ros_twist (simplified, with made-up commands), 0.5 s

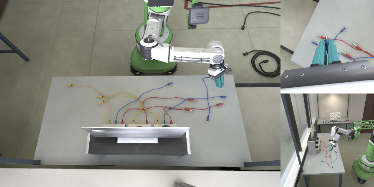R 804 332 246, 47 33 -82, 57 -82 0, 10. Base. Camera 1249 -87 1181, -39 -4 -92, 0 100 -4

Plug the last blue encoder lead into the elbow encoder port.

twist: {linear: {x: 0.007, y: -0.041, z: 0.056}, angular: {x: 0.00, y: 0.00, z: -0.05}}
gripper: {position: 0.000}
cmd_vel: {linear: {x: 0.000, y: 0.000}, angular: {z: 0.000}}
